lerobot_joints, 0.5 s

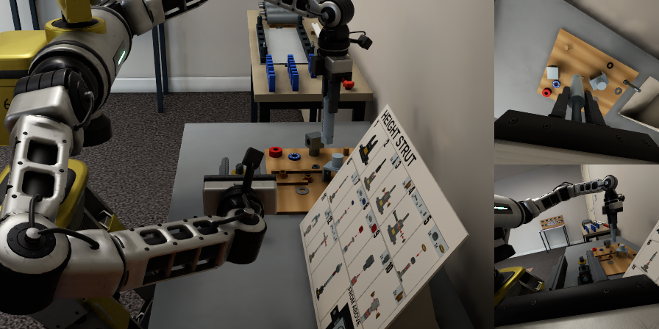R joints 12 77 -34 119 -13 54 -106, 321 -152 205, 1 100 0, 100 -1 0, 37. L joints 110 33 -117 78 -71 79 52, 531 209 167, 0 0 -100, 22 -97 0, 27. Torso joints 334. Base. Camera 308 -1038 669, 3 89 -46, 100 -3 0
{"right_j1.pos": 11.6, "right_j2.pos": 77.2, "right_j3.pos": -34.1, "right_j4.pos": 118.6, "right_j5.pos": -12.6, "right_j6.pos": 54.0, "right_j7.pos": -106.1, "right_grip.pos": 34, "left_j1.pos": 109.5, "left_j2.pos": 33.4, "left_j3.pos": -116.7, "left_j4.pos": 77.9, "left_j5.pos": -70.8, "left_j6.pos": 78.7, "left_j7.pos": 51.8, "left_grip.pos": 25, "t1.pos": 334.4, "forward.pos": 0.0, "left.pos": 0.0, "turn_left.pos": 0.0}

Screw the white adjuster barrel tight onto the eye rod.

{"right_j1.pos": 11.6, "right_j2.pos": 77.3, "right_j3.pos": -34.1, "right_j4.pos": 118.7, "right_j5.pos": -12.5, "right_j6.pos": 54.0, "right_j7.pos": -106.1, "right_grip.pos": 34, "left_j1.pos": 120.1, "left_j2.pos": 29.0, "left_j3.pos": -116.1, "left_j4.pos": 100.2, "left_j5.pos": -65.3, "left_j6.pos": 76.4, "left_j7.pos": 97.5, "left_grip.pos": 0, "t1.pos": 333.9, "forward.pos": 0.0, "left.pos": 0.0, "turn_left.pos": 0.0}
